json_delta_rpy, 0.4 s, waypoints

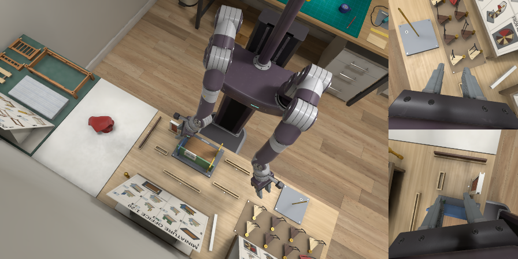R 389 -192 185, 17 -40 -90, -93 -36 -2, 43. L 450 301 214, 25 49 -83, 89 -46 -1, 39. Base. Camera 785 0 1329, -37 -11 -92, -49 87 9

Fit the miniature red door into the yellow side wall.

{"right": {"position": {"x": -54.7, "y": -25.3, "z": -29.2}, "rotation": {"roll": -8.5, "pitch": -1.9, "yaw": -20.8}}, "left": {"position": {"x": -0.4, "y": -0.2, "z": -0.1}}}
